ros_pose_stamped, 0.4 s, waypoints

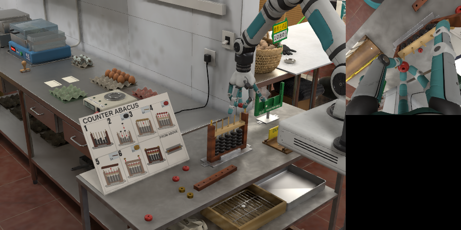R 623 -108 223, 0 0 -100, 100 2 0, 22, tips 0 -18 146, 100 -33 140, 11 16 146, -12 16 146, -100 -33 140. Base. Camera -635 1212 987, 73 -55 -41, -61 -79 0
pose: {position: {x: 0.6235, y: -0.1075, z: 0.2233}, orientation: {x: -0.698, y: -0.716, z: 0.001, w: 0.002}}
gripper: {position: 0.0221}
thumb: {thumb_x: 0.0000, thumb_y: -0.0179, thumb_z: 0.1457}
index: {index_x: 0.0997, index_y: -0.0327, index_z: 0.1401}
middle: {middle_x: 0.0114, middle_y: 0.0158, middle_z: 0.1459}
ring: {ring_x: -0.0118, ring_y: 0.0158, ring_z: 0.1460}
little: {little_x: -0.0997, little_y: -0.0326, little_z: 0.1401}
base: {forward: 0.0000, left: 0.0000, turn_left: 0.000}

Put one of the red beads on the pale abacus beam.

pose: {position: {x: 0.6230, y: -0.1065, z: 0.1862}, orientation: {x: -0.698, y: -0.716, z: 0.002, w: 0.002}}
gripper: {position: 0.0076}
thumb: {thumb_x: 0.0000, thumb_y: -0.0159, thumb_z: 0.1448}
index: {index_x: 0.1003, index_y: -0.0326, index_z: 0.1396}
middle: {middle_x: 0.0105, middle_y: 0.0148, middle_z: 0.1449}
ring: {ring_x: -0.0105, ring_y: 0.0148, ring_z: 0.1448}
little: {little_x: -0.1003, little_y: -0.0326, little_z: 0.1395}
base: {forward: -0.0003, left: 0.0000, turn_left: 0.000}
